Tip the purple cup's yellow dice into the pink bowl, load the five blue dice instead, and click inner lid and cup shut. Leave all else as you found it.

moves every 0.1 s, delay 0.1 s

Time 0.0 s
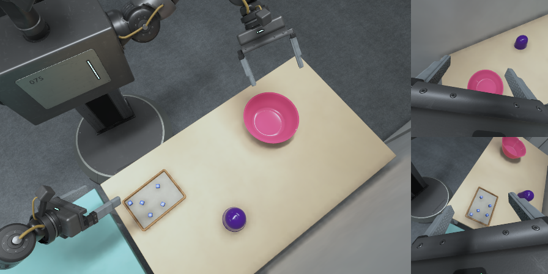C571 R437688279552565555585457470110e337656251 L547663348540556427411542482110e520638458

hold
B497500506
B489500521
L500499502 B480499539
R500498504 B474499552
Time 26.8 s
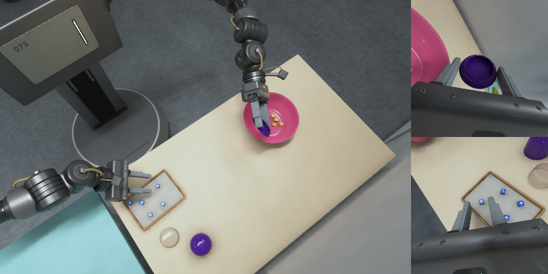C571 R459727293575566504506500400034e355678254 L544707328515526405450419470073e523700456

L468502451504516478500
L469507453504516478500
L469514454504516477500
L471522457503516477500
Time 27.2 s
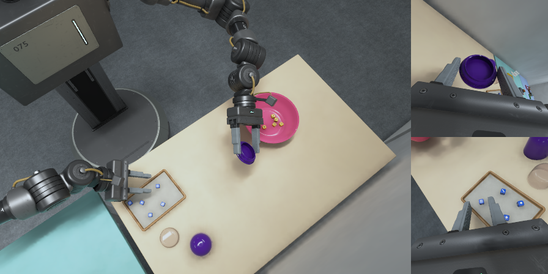C571 R459727293575566504506500400034e355678254 L530708308502529404422440480073e525705435

L472528459503516478500
L474532461504516478500
L474534462504516478500
L475534463504515478500
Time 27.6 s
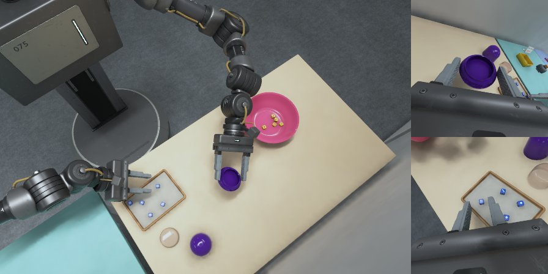C571 R459727293575566504506500400034e355678254 L519719291490534407405469498073e523708417

L477533465503515479500
L482529473503512483500
L489525483502507489500
L495520493
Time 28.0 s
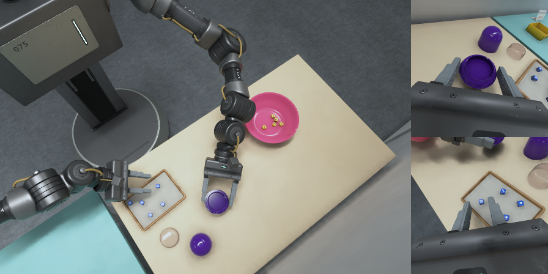C571 R459727293575566504506500400034e355678254 L510732277482542411402496518073e520708401

L499514499
L499508500500500500500
hold
L500501500
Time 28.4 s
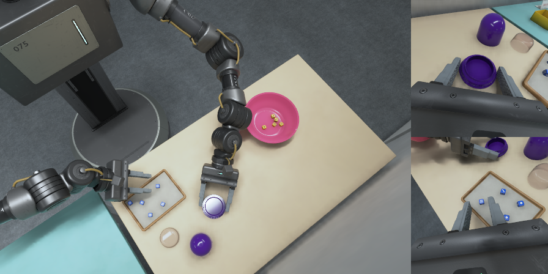C571 R459727293575566504506500400034e355678254 L508739275482543412402500520073e518710399

hold
hold
R504506500500500500487 L500501500500500500513
R509511500
R513517500
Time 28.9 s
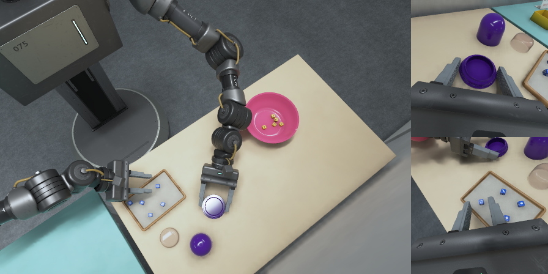C571 R460729293575566504506500400034e355679254 L508739275482543412402500520079e518710399

R515517500 L502500500
R511517500 L502495504
R507512500500501500500 L502488509
L503481518502500499500
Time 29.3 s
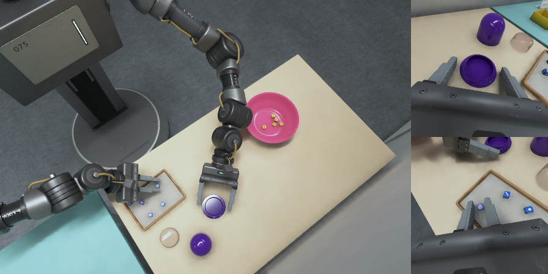C571 R465736293575566505506500400021e359684256 L509738276482544412402500520086e518710400

R500502500500500500479 L505478528504500499500
L508476537506500499500
R500500500 L509476543508500499500
L509476546508501498500
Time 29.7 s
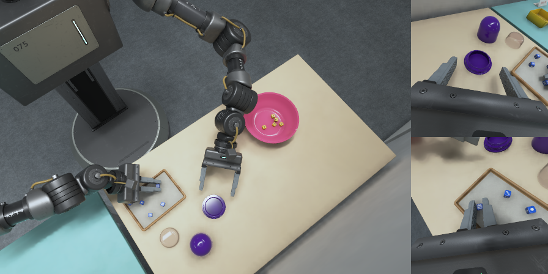C571 R465737293575566504506500400011e359686257 L511729288483549415402500519086e524705408

L509477547508501498500
L509477546508501499500
R500498500 L509479543508500499500
R501491500 L507483533507500499500
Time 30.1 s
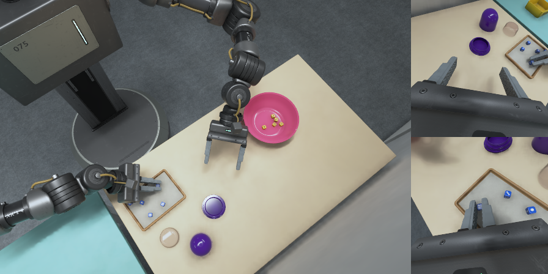C571 R466737293575566504506500400011e359686257 L515720307484558420402500520086e531694421

R505483499 L504489522505500499500
R521479493500502500500 L502494511
R539482487500504500500
R552489483500505501500
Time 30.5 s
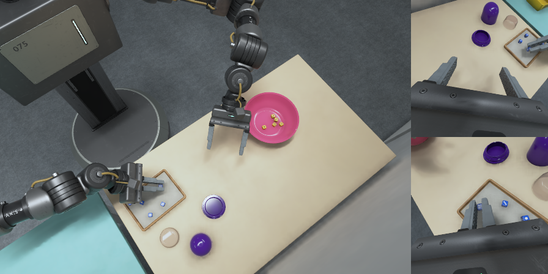C571 R471730291575566503504500400011e363682256 L516716315485563424402501520086e533687427

R555496482500506500500
R556499482500506500500
R556500481500505499500
R555501481499505500500
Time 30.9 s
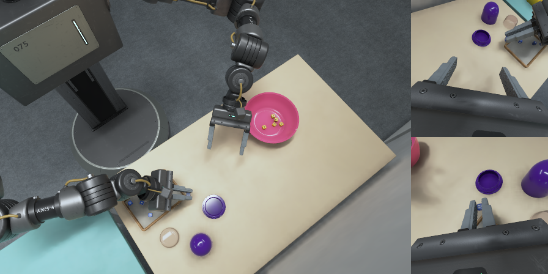C571 R493728284574567498497501400011e380679262 L517716315485563424402501520086e533687427

R553504482499506500500
R541506487
R526508491499503499500
R512505494
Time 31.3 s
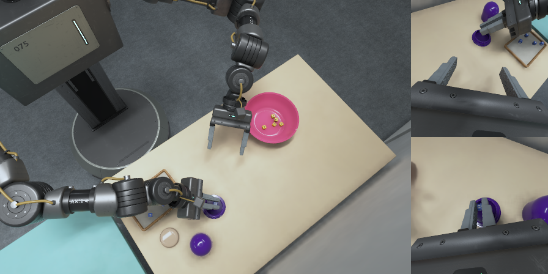C571 R512730277574567494491500400011e398677272 L517716315485563424402500520086e533687427

hold
hold
hold
hold
R500504500
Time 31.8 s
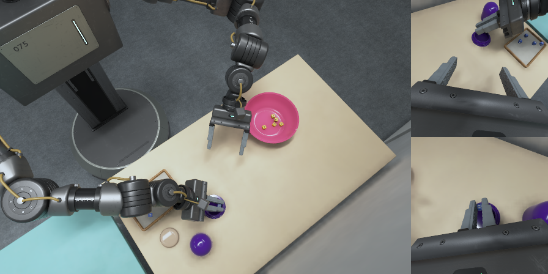C571 R514731276574566492490500401011e400678275 L517716315485563424402501520086e533687427

R500508500501500500500
R500510501
R500509500500500500510
R500505500500500500505
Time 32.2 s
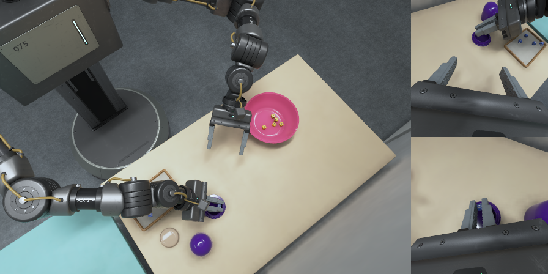C571 R514734276574567493490501400011e401679275 L517716315485563424402500520086e533687427

hold
hold
hold
hold
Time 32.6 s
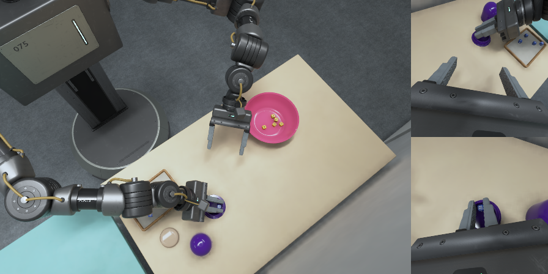C571 R514735276574567493490501400016e401680275 L517716315485563424402501520086e533687427

R499498500
R498492500
R493485499
R478482497500498500500
R460485496500497500518
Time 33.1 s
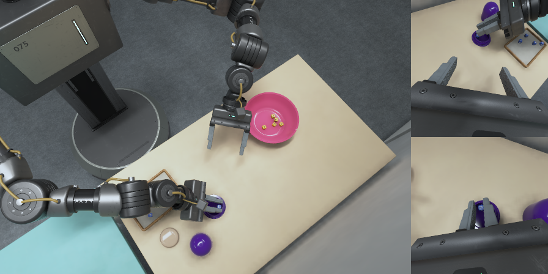C571 R511730276574567493491500400016e397678272 L517716315485563424402500520086e533687427

R449490494500496500500
R445496494500496500500
R444499494500495500500e446499473
R444501494500495500500e446499477
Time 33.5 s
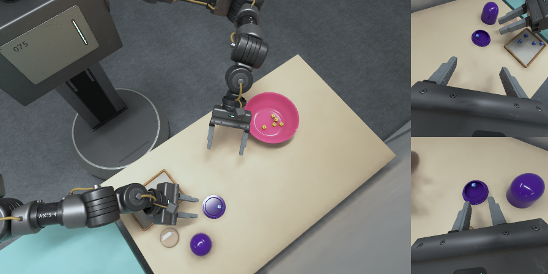C571 R492728274575566496495500400034e382677262 L517716315485563424402500520086e533687427

R444501494501495500500e445500481
R444501494501496500500e445500485
R445500494501496500500
R449500495500496500500
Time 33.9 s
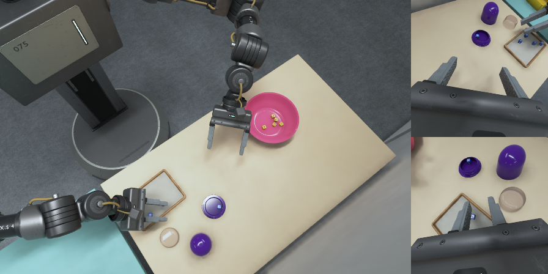C571 R470728272575566501501500400034e360677255 L517716315485563424402500520086e533687427

R460500496500496500500
R473501497
R487501499
R495501500
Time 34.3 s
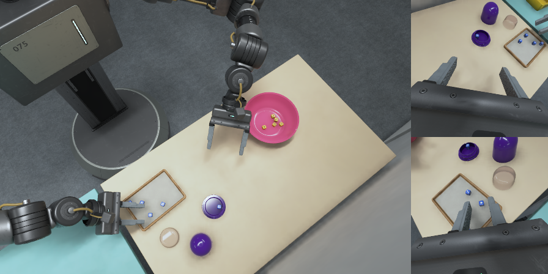C571 R455728270575566504505500400034e343677252 L517716315485563424402501520086e533687427

hold
hold
hold
R505505500500500500487
R510510501
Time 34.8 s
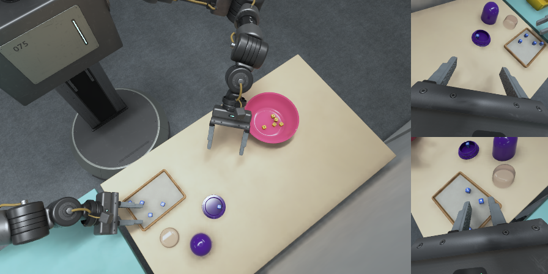C571 R454728270575566504505500400034e342677252 L517716315485563424402501520086e533687427

R514516501
R514517500500500499500
R511516500
R506512500
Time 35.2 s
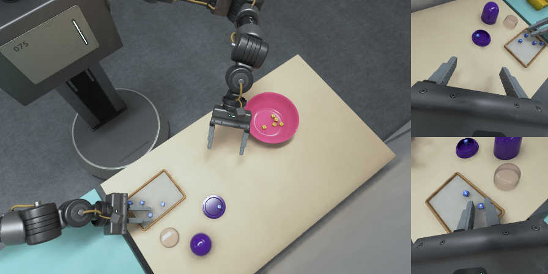C571 R460734270575566504505500400021e346681253 L517716315485563424402500520086e533687427

R503506501
hold
hold
R499500500500500500479
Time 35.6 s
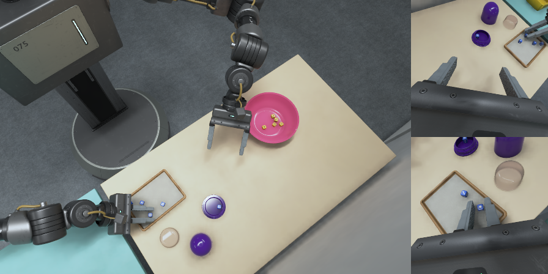C571 R461737271576565504505500400021e348683254 L517716315485563424402501520086e533687427

hold
hold
hold
R500498500
R501491500
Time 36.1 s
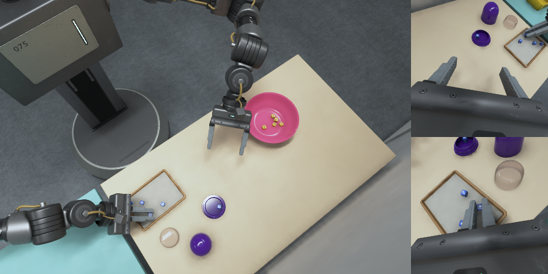C571 R461737271576565504505500400011e348683254 L517716315485563424402501520086e533687427

R506483501
R521480503500502500500
R539481505500503500500
R552489507500504500500
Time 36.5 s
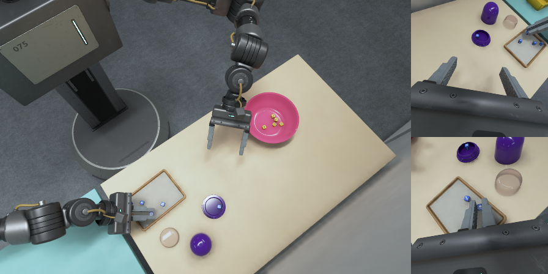C571 R464731271576565504504500400011e351680254 L516716315485563424402501520086e533687427

R557495508500505500500
R557499508499506500500
R557499508499506500500
R556502508500506500500
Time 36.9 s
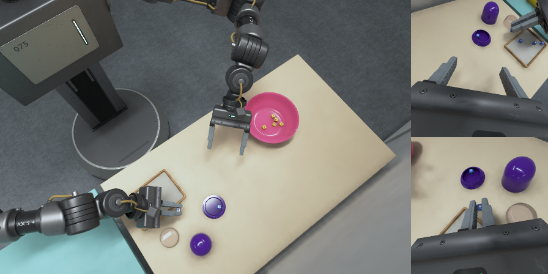C571 R486728274576566499498501400011e373679259 L517716315485563424402501520086e533687427

R553504507500505500500
R541507505499504500500
R526508503
R512506501
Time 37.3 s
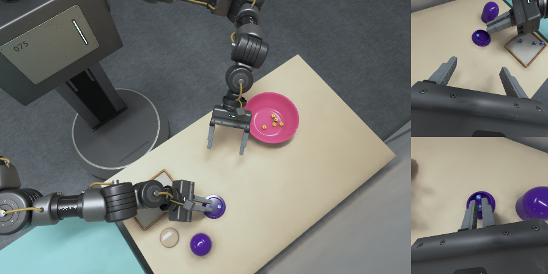C571 R507730276575566494492500400011e393678269 L517716315485563424402500520086e533687427

R504502500500501499500
R500500500
hold
hold
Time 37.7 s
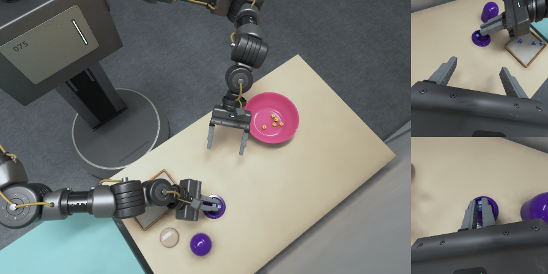C571 R510731277575565493490500400011e396679272 L517716315485563424402501520086e533687427

R500505500
R500510500
R500513500
R500511500500500500510
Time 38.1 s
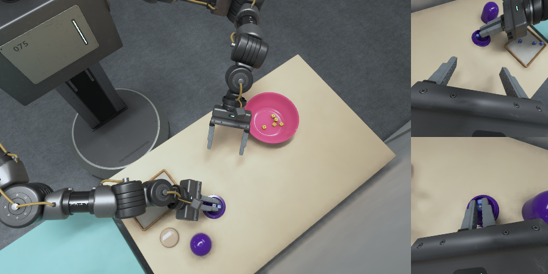C571 R510734277575565493490500400011e396681272 L517716315485563424402500520086e533687427

R499507500500500500505
hold
hold
R500498500
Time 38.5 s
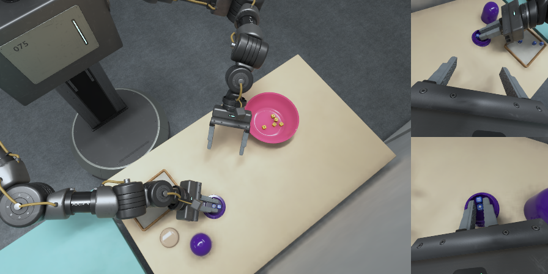C571 R510736277575565493490500400016e396682273 L517716315485563424402501520086e533687427

R500492500
R497484500
R482480501500503500500
R465480503500506500518e474490479
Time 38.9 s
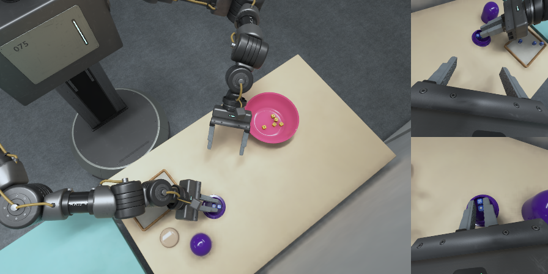C571 R509732277575565492490500401016e396681272 L517716315485563424402500520086e533687427

R452486503500509500500
R447493503500511500500
R445499504501512500500
R445500504501511500500
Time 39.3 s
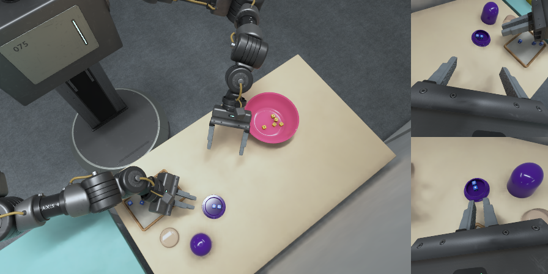C571 R487727278574565481475500403016e380679262 L517716315485563424402500520086e533687427

R446501504500510500500
R448501504500510500500
R459501503500508501500
R473501502500505501500
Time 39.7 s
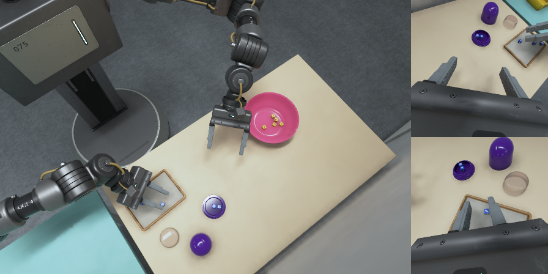C571 R469727280571565472463501407034e371680258 L517716315485563424402501520086e533687427

R487501501
hold
hold
hold
R505505499500501500487
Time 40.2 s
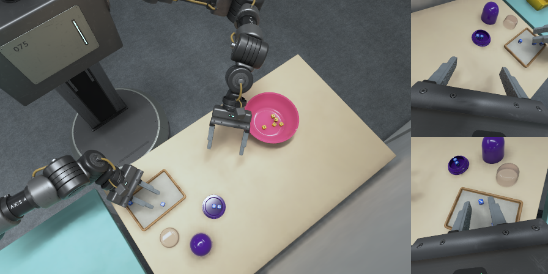C571 R464727280570565470461500408034e369680257 L517716315485563424402500520086e533687427

R509511497
R512517495500501500500
R512518494500501500500
R510516496
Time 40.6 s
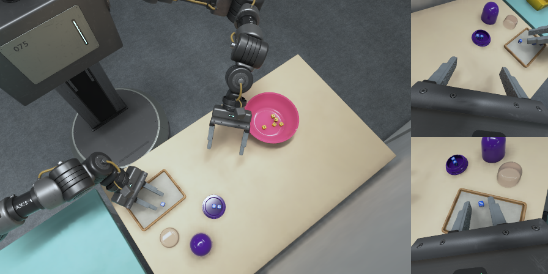C571 R467731279569565469460500408034e369683259 L517716315485563424402501520086e533687427

R506512498
R503507499
hold
hold
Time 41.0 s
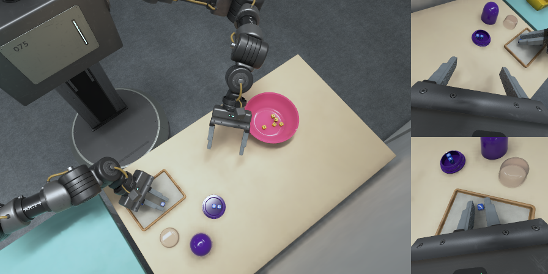C571 R470737278569565469459500409021e370687260 L517716315485563424402501520086e533687427

R499499500500500500479
hold
hold
R500500500
